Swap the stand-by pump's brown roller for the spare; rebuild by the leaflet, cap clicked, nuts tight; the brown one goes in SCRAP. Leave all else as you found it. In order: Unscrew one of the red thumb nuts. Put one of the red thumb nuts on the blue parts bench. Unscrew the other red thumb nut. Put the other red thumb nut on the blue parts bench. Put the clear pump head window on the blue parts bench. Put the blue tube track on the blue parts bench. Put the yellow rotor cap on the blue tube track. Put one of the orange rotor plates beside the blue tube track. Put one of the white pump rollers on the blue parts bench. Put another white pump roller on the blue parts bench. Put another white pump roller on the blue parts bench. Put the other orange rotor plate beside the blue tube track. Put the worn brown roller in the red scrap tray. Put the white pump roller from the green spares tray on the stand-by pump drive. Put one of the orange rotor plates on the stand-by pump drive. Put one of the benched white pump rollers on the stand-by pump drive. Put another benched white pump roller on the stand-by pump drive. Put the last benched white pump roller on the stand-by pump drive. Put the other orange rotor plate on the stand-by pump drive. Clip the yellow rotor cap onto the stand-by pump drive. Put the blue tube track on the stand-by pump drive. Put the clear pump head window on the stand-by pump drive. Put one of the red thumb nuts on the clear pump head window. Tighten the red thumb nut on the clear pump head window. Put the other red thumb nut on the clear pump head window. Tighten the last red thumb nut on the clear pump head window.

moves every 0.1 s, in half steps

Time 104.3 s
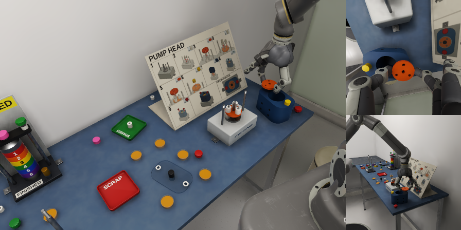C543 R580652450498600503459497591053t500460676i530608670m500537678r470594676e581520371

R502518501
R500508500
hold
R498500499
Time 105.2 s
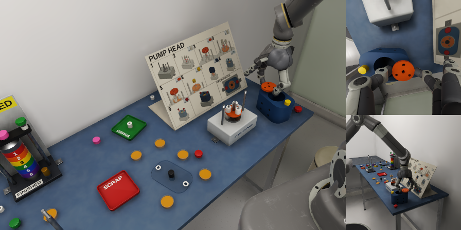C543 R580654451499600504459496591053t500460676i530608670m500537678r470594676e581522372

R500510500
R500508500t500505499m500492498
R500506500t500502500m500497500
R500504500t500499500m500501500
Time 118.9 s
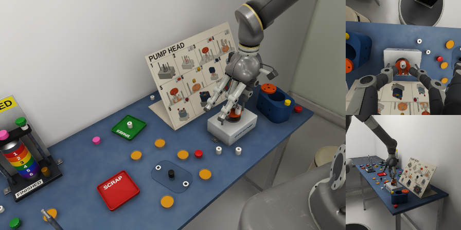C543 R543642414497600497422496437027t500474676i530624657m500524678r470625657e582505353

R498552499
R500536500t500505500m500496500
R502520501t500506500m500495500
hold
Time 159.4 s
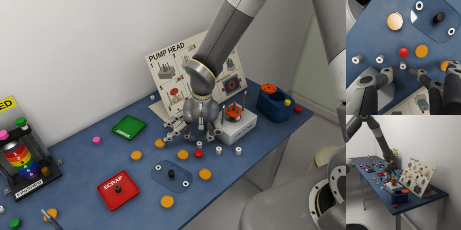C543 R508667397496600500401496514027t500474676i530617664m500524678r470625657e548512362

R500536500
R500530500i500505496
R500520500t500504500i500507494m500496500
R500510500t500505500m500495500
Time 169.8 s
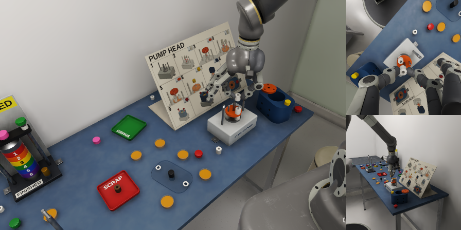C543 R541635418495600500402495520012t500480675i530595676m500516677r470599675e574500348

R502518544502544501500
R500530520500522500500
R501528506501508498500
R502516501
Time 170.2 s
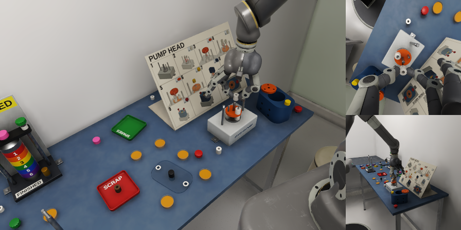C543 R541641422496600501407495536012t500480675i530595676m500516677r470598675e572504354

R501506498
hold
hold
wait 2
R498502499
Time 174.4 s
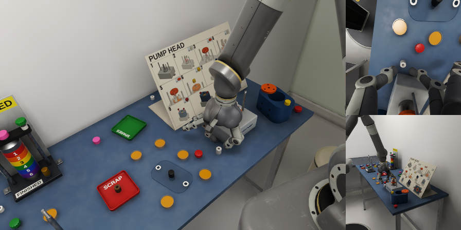C543 R524663390497600502421497561028t500473676i530623659m500524678r470620661e553505355

R500502500500500500500r500503497
Rr500506495
hold
Rr500505496
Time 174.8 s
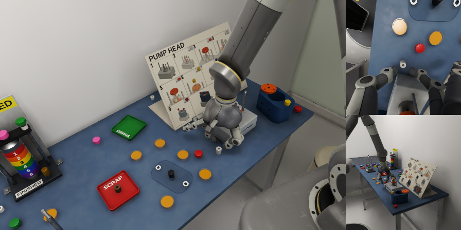C543 R524663390497600502421497561028t500473676i530623659m500524678r470622660e553505355

Rr500503497
hold
hold
R500510500
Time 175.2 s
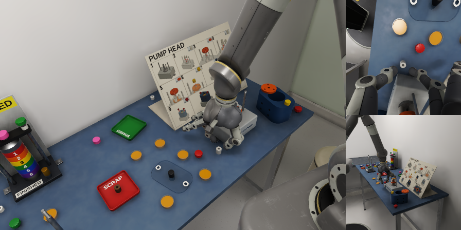C543 R524663390497600502421497561028t500473676i530623659m500524678r470624657e553505355

R500522500
R500532500
R499536502
R500530500
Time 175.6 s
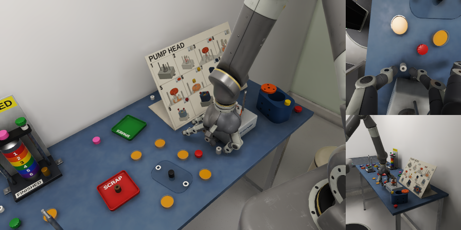C543 R524670390497600502421497561028t500473676i530623659m500524678r470625657e550509359

R500520500t500505500i500502498m500496500
R500510500t500506500m500495500
Rt500506500m500495500
R501500498t500501500m500499500
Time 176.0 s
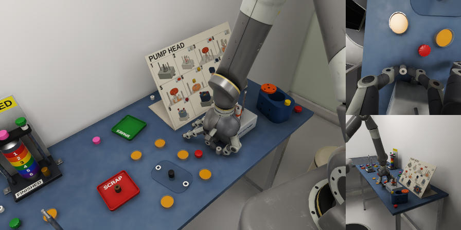C543 R524673390497600502421497561019t500478676i530622659m500520678r470625657e548511361

Rt500509497i500501499m500486495r500497503
Rt500518492i500497502m500473488r500493506
Rt500524489i500494505m500466483r500493506
Rt500522490i500493506m500469484r500492506
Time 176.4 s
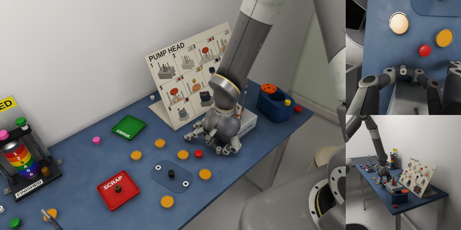C543 R524673390497600502421497561012t500481675i530616664m500516677r470619662e548511361

R500496500t500520492i500494504m500471486r500492506
R500478500t500519492i500495503m500472486r500492506
R502452501t500518492i500495503m500472487r500492505
R504422501t500518493i500493504m500473488r500492505
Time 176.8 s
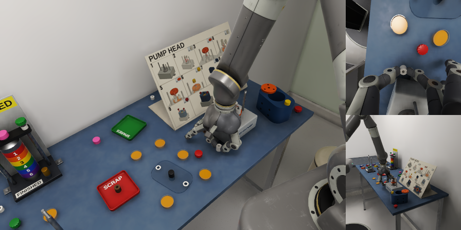C543 R524669390497600502421497561012t500481675i530609669m500517677r470611668e551508358

R510402503500502500500t500517493i500492504m500474488r500492505
R522396507499506502500i500493504r500492505
R536402512499514502500t500516493i500494503m500475488
R559426521500528500500t500516494i500494503m500475489
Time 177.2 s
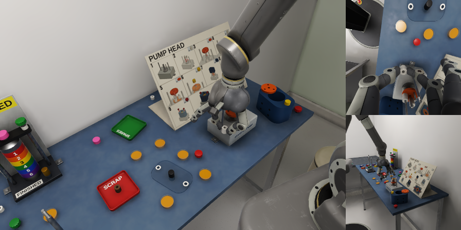C543 R529646391497600503424496565012t500481675i530601674m500517677r470601674e561496341

R573450532500538500500
R561468553499542502500
R533476572499540502500t500515494i500497501m500477490
R497484585500540500500
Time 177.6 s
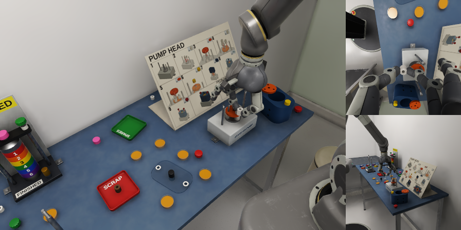C543 R541637400497600504444495583012t500481675i530596676m500517677r470599675e566494338

R468492586501540498500t500514494m500478490
R468512563501528498500
R480528537500516500500
R492526514
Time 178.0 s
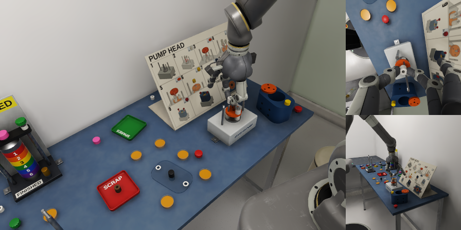C543 R535639416498600504467496594013t500481675i530594676m500517677r470599675e561500348

R498516503
hold
R500502500503500500500
hold
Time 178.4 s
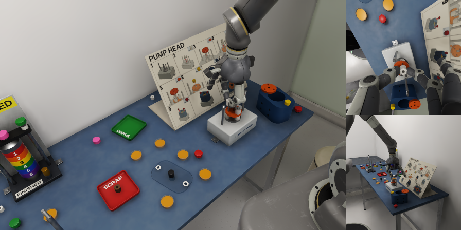C543 R535641417498600505468495594013t500481675i530594676m500517677r470599675e561501350

hold
hold
R501502498
R501506498
R502510501
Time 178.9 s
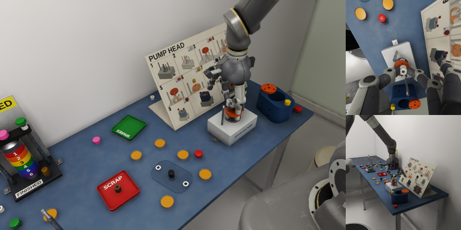C543 R535642417498600505468495594013t500481675i530594676m500517677r470599675e561501350

R500514500
R500510500
hold
hold
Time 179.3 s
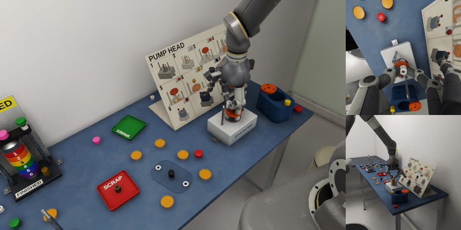C543 R535644417498600505468495594013t500481675i530594676m500517677r470599675e561502351

R500512500
R500522500
R500524500
R500520500t500511496m500483493
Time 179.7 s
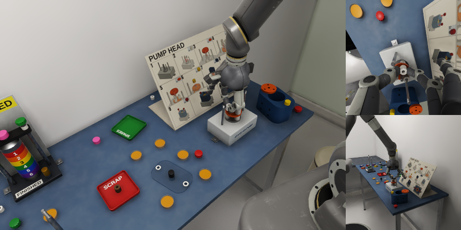C543 R535648417498600505467495594013t500481675i530594676m500517677r470599675e560503354

R501512498t500504499m500494498
R500504500t500499500m500501500
Rt500498500m500502500
R500502500t500497500m500502500
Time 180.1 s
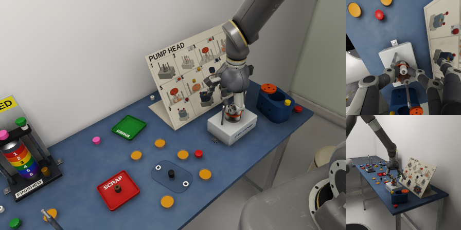C543 R535649417498600505468495594016t500480676i530594676m500519678r470599675e560504355

Rt500496500m500503500
R500498500t500494500i500515492m500504500r500512492
R500482500t500493500i500520489r500515491
R500460500i500520488r500516490
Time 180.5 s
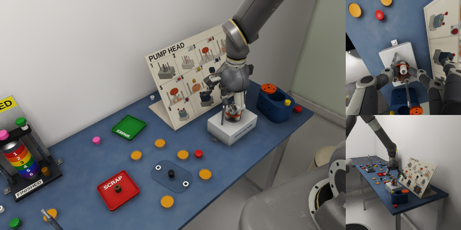C543 R535649417498600505468495594024t500476675i530602673m500522678r470605671e560503354

R503440500t500498500i500516488r500513490
R508428506t500496500i500511491m500506500r500507494
R527434520500498500500t500488500i500508494m500514500r500508493
R548448536497496500500t500481500m500520500
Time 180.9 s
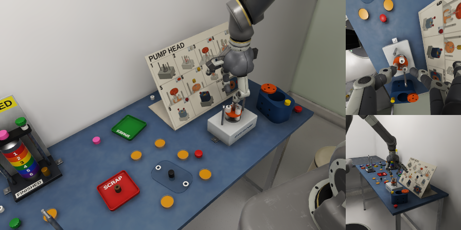C543 R538633419498600506467494594037t500469675i530623658m500529678r470618663e563498346

R569474549497496500500i500502499r500508493
R580498560498496499500t500490500r500505496e538520533
R585514561498496499500
R583522559500496500500i500501499r500500499
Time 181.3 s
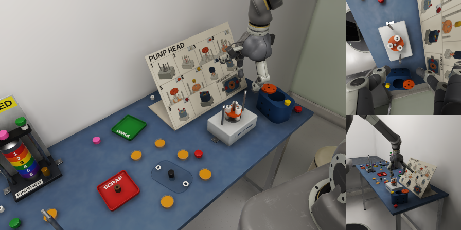C543 R554631431498600504464496593067t500454676i530623658m500544678r470625657e570502352

R581526558500494500500
R580528557
R577534557501496498500
R572538551501496498500r500501500
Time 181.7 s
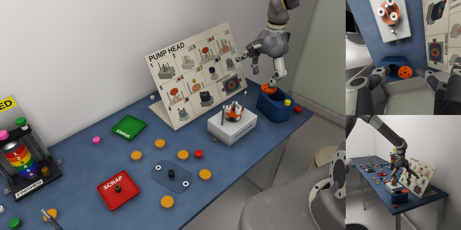C543 R572638444498600503460497592068t500453676i530623658m500544678r470624657e578511362

R553538537i500502498r500500501
R532536524501498498500r500500501
R514524511
R505514504
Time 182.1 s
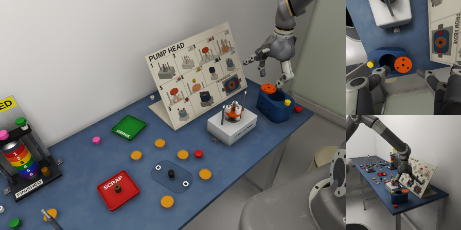C543 R580645450499600503459497591068t500453676i530623659m500544678r470624658e582518368

Rr500501499
hold
hold
hold
hold
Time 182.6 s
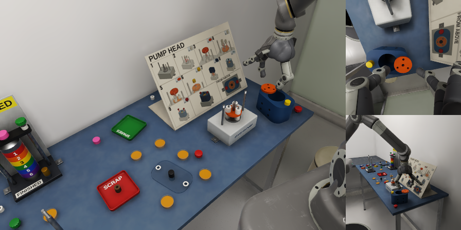C543 R580646450499600503459497591068t500453676i530623659m500544678r470623658e582518369

R500510500
R500522500
R499532502
R500536503
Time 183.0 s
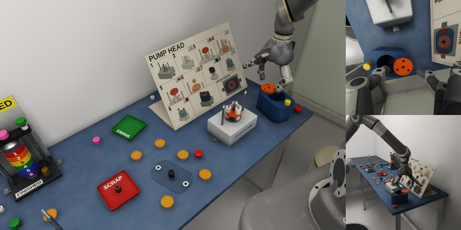C543 R580650451499600503459497591068t500453676i530623659m500544678r470623658e582520370

R500530500
R500520500t500504500i500502498m500496500
R498510499t500505500m500495500
R498506499
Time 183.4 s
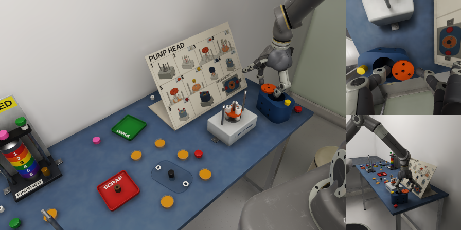C543 R580655451499600503459497591063t500456676i530622659m500542678r470623658e582523373

Rt500505500m500495500
Rt500501500m500499500
Rt500510498i500501499m500485497r500499500
Rt500522494i500498502m500467490r500496503
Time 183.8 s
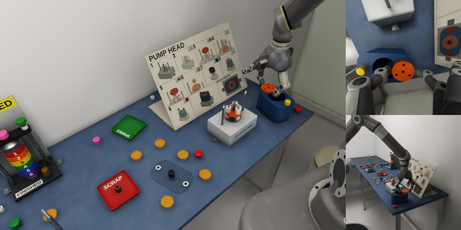C543 R580656451499600503459497591057t500459676i530622660m500538678r470623659e582523373

Rt500530491i500494505m500458484r500493506
R500496500t500525493i500492506m500464487r500494505
R500482500t500522495i500491506m500469490r500495504
R498462499t500518496i500494504m500474493r500495504
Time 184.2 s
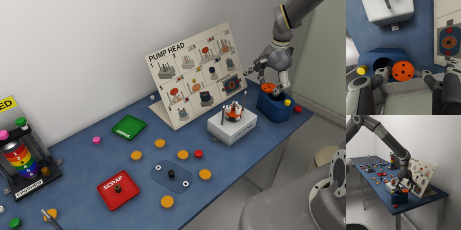C543 R580654451499600503459497591051t500461675i530610669m500535677r470613667e582522372

R495436494499502502500t500515497i500498501m500478494
R488418489499506502500t500513498m500481496r500497502
R471418476500510500500t500512498m500483496
R450430463500512500500t500511498m500484497
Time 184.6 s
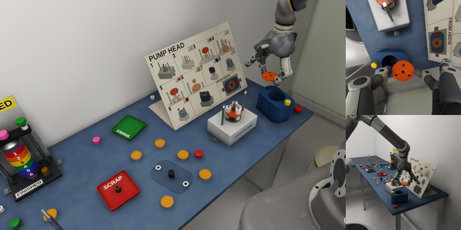C543 R577638448499600504463496593052t500461675i530603673m500536678r470607671e579513364

R436450452498512499500t500510498i500505497m500486497r500501499
R429468445498512499500t500509498m500487497
R425484439499512502500t500508499
R424494438499512502500m500488498
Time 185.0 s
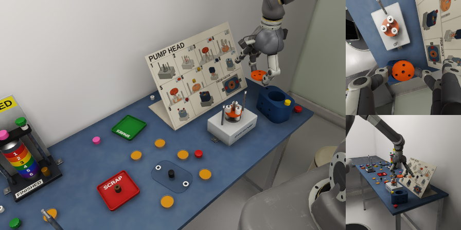C543 R562630436499600504472496596052t500461675i530607671m500536678r470603673e571503353

R423504440498512499500
R423514443498512499500
R429526445499510502500t500508499m500489498e478492486
R440536450499508502500t500507499e482498497
